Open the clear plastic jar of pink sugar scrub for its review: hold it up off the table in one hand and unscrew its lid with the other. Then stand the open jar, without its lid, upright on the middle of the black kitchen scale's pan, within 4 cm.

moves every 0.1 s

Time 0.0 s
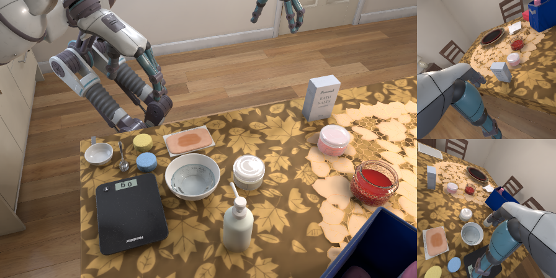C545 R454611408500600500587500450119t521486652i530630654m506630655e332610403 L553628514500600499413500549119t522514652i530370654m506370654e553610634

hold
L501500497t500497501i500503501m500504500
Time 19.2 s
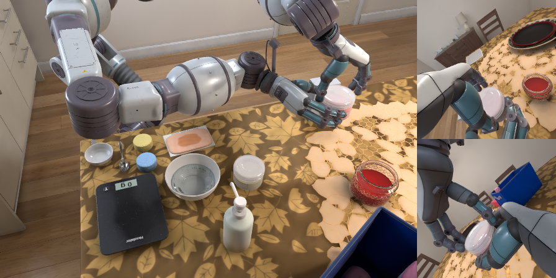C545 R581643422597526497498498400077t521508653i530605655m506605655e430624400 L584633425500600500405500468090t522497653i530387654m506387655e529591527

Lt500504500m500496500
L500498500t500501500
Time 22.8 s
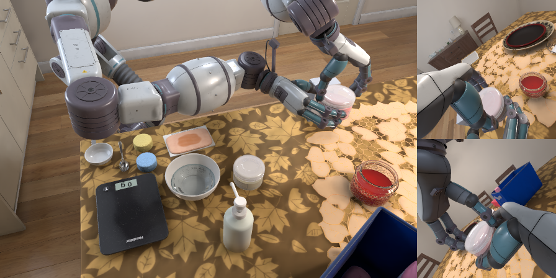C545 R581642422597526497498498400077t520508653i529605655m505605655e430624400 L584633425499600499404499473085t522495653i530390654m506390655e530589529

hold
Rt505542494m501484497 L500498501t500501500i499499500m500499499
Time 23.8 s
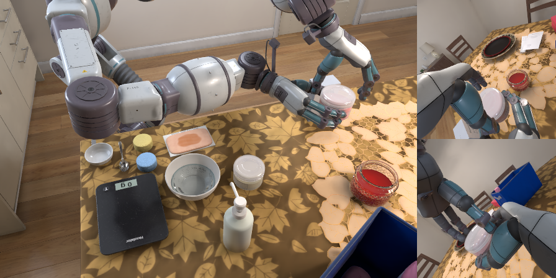C545 R581642422597526497498498400077t521508653i529605655m505605655e430624400 L584632425501600501403500526097t522501653i530383655m506384654e540589545

L500501500499547502500
L500500500499546502500e516515529
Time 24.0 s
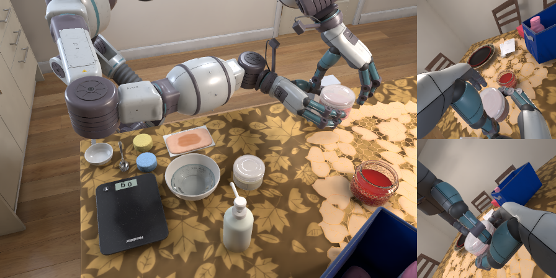C545 R581642422597526497498498400077t521508653i529605655m505605655e430624400 L583631425501600501418500557097t522501653i530384655m506384654e545592552

L501501501499544501500e511511522
L500499500499542501500
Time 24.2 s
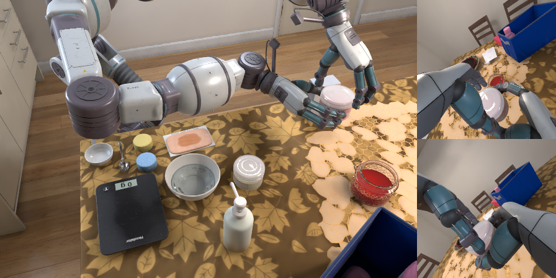C545 R581643422597526497498498400077t521508653i529605655m505605655e430624400 L584632425501600501440499580097t522501653i530384655m506384654e547594557

L500500500499540502500
L500502499499537502500t500498500i500503500m500502500
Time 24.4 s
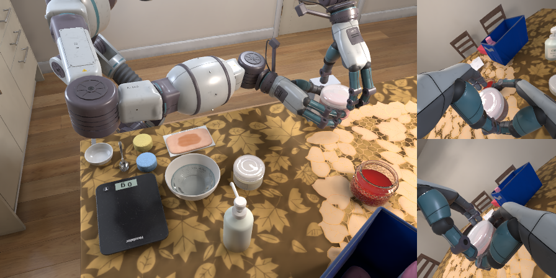C545 R581642422597526497498498400077t521508653i529605655m505605655e430624400 L583631425501600501466499594097t522501653i530384655m506384654e548598557

L501504499499528501500t500495500i500505500m500505500
L500504499500518501500i500505500e496506490
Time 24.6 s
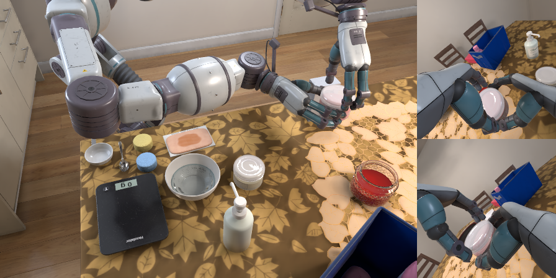C545 R581643422597526497498498400077t521508653i529605655m505605655e430624400 L584632425500600500488500599092t522499653i530386654m506386654e547601555

L500502501500508500500t500496500i500505500m500505500
Lt499500500i500501500m499500500
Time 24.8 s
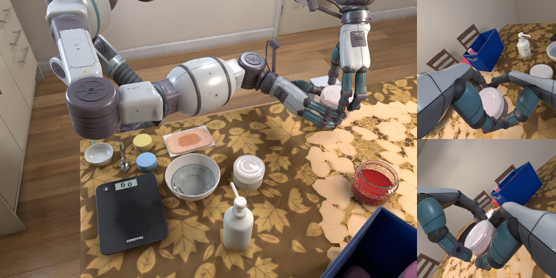C545 R581643422597526497498498400077t521508653i529605655m505605655e430624400 L584633425500600500495500600087t522496653i530389654m506389654e547602553

Lt500490501i500507501m500503500
R500499500 Lt500478500i500514501m500506500
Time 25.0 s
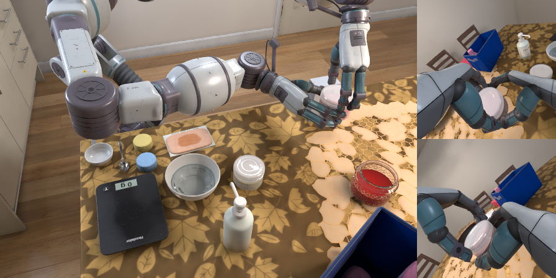C545 R581642422597526497498498400077t521508653i529605655m505605655e430624400 L584633425500600500495500600086t522495654i530389655m506389654e547601554

L500501500500499500500t501470498i500520499m500510499
L500501500500494500500i499520499
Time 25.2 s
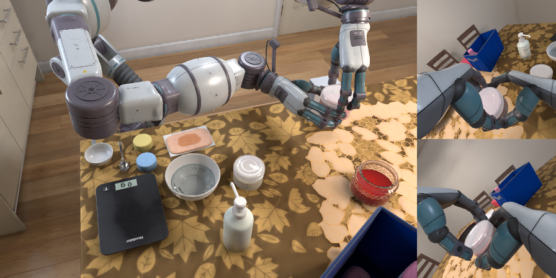C545 R581643422597526497498498400077t521508653i529605655m505605655e430624400 L584633425500600500495500600082t522493654i530390655m506390655e547601554

L500500500500488500500i499520499m500510499
L500499500500477500500t502475498i499517499m500508499
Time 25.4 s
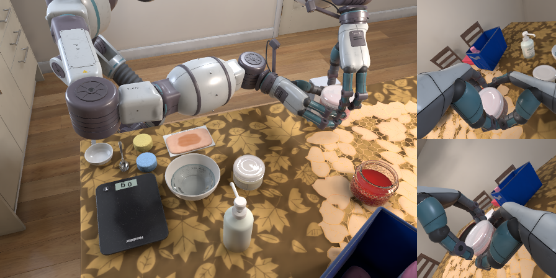C545 R581643422597526497498498400077t521508653i529605655m505605655e430624400 L584633425500600500487500599082t521493654i530391655m506391654e547601555

L500500500500467500500t502479499i499515499m500507499
L499500501500462500500t502481500i499513500m500506500e500478508
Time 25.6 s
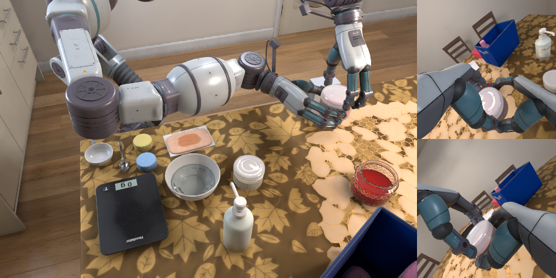C545 R581643422597526497498498400077t521508653i529605655m505605655e430624400 L584633425500600500464500593082t521493653i530391655m506391654e548598557

L499500500500461499500t502486500i499510500m500504500
L500499500500460499500t502489500i499508500m500503500
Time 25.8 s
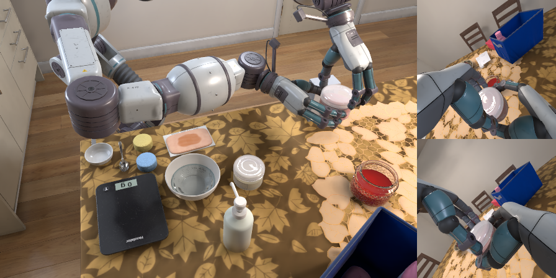C545 R581642422597526497498498400077t521508653i529605655m505605655e430624400 L584632425500600500439500579083t521493654i530390655m506390655e547593557

L500501500500459499500t502490500i499508500
L500500500500458499500t501490500e485484473
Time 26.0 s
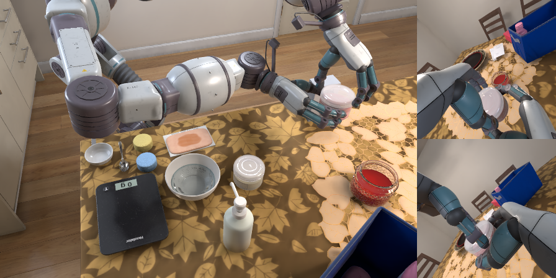C545 R581642422597526497498498400077t521508653i529605655m505605655e430624400 L584633425500600500419500558083t522494653i530390655m506390655e545590554

L500500500500457499500t501491500i499507500m500503500
L499499500500458499500m500502500
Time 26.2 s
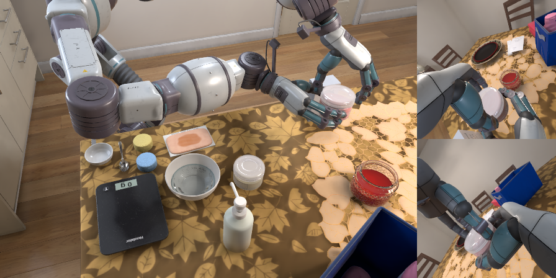C545 R581643422597526497498498400077t521508653i529605655m505605655e430624400 L584633425499600499405500530083t522494653i530390654m506391655e542588548

L499499501501458499500t501491500e473493456
L500500501501460500500t500492501
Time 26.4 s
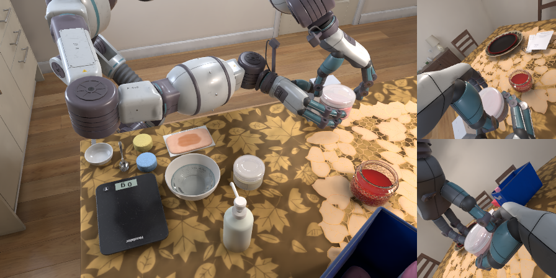C545 R581643422597526497498498400077t521508653i529605655m505605655e430624400 L584633425500600499400500500084t523494653i530391654m506391655e536586539

L499498500501463500500i500506501
L499496500501473499500t499493500i500505500m500501500
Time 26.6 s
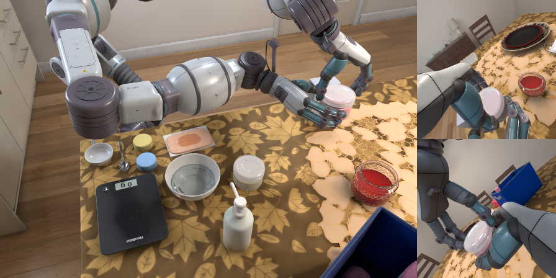C545 R581643422597526497498498400077t521508653i529605655m505605655e430624400 L584633425499600499404499473084t523495654i530391655m506391655e530587530

L498494500501483499500t499489500i500507500m500502500
L499495501t500483500i499512500m500504500
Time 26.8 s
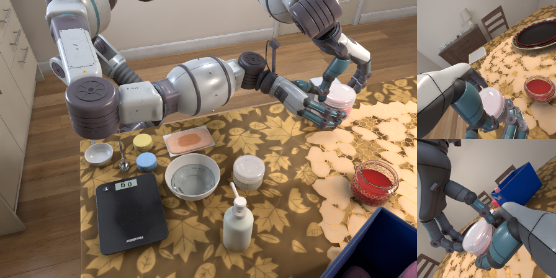C545 R581643422597526497498498400077t521508653i529605655m505605655e430624400 L584632425500600499408499460084t523495654i530391655m506391655e525587524

R500499501 L499498501501498500500t500481499i499513500m500505499
Lm500506499
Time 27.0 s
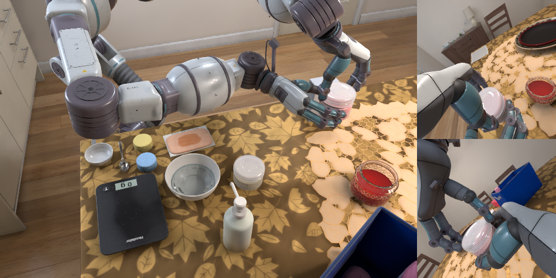C545 R581642422597526497498498400077t521508653i529605655m505605655e430624400 L584631425500600500409500458083t522494654i530391655m506391655e524587523

Lt500484500i499511500m500505500
Re499495501 Lt500489500i500508500m501503500
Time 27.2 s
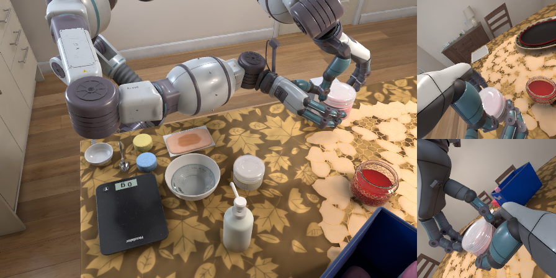C545 R581643422597526497498498400077t521508653i529605655m505605655e430624400 L584631425500600500409500458083t522494653i530391655m505391654e524587523

L500497500t499492500i500506500m501502500
L500493500t499493500i500505500
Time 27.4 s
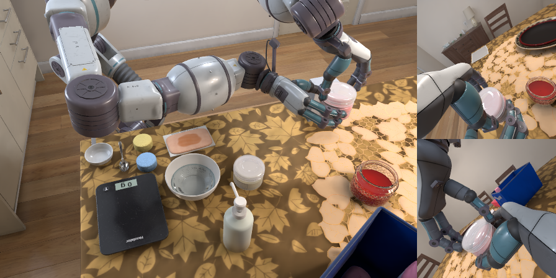C545 R581642422597525497498498400077t521508653i529605655m505605655e430622401 L584630425500600500409500458083t522494653i530391655m506391655e524586523

L499490500t499494500m500501500
R500500499 L500483500t500495500i499504500
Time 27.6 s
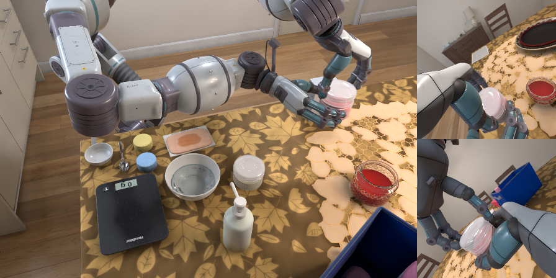C545 R581642422597526497498498400077t521508653i529605655m505605655e430623401 L584629425500600500409500458084t521495653i530391654m506391655e523585523

R497499499500499500500 L500479500
R492499498500498500500 L499479500
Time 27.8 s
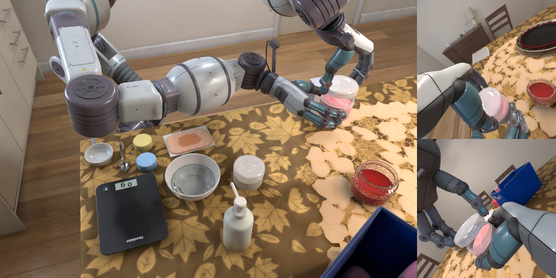C545 R581643422597526498498498400077t521508653i529605655m505605655e429623400 L584625425499600500409500458084t521495653i530391654m506391655e522583522

R485499495500496500500 L498484500t501495501m500501500
R479500492500493500500 L500492500
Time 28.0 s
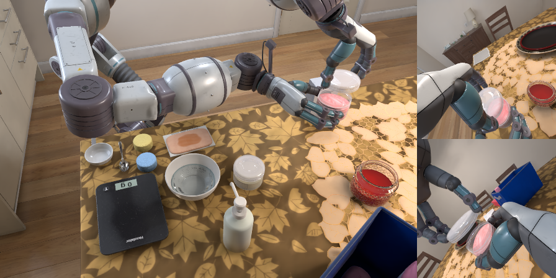C545 R578642421597526500501498400077t521508653i529605655m505605655e426622399 L583621425500600500409500458084t522495653i530391654m506391655e521582521

R471501489500491500500 L502501501
R464501486500489500500e448489485 L502508501t500491500i500505500
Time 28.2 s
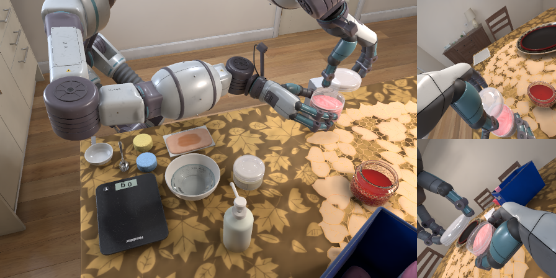C545 R575643420596526504505498400077t521508653i529605655m505605655e417621396 L584620425500600500409500458084t522495653i530391654m506391655e521582521

R457501483501486500500e436484485 L503518502t500487500i500508500m500503499
R451500481501484500500 L506526503t500483499i500511500m500505499
